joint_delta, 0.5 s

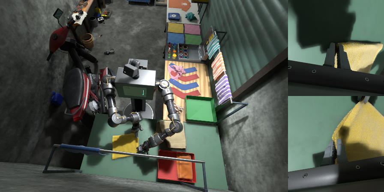R joints 87 -16 -123 105 -76 -46 -26, 460 48 824, 61 11 -79, 72 -49 49, 7. L joints 85 23 -115 86 -31 -7 -14, 622 80 823, 31 -43 -85, 18 -85 50, 7. Torso joints 733. Base. Camera 769 123 2278, -48 -3 -88, -9 100 2

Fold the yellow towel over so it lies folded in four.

R600549532593535573646494 L567474505525449506549501 T501 B500500500
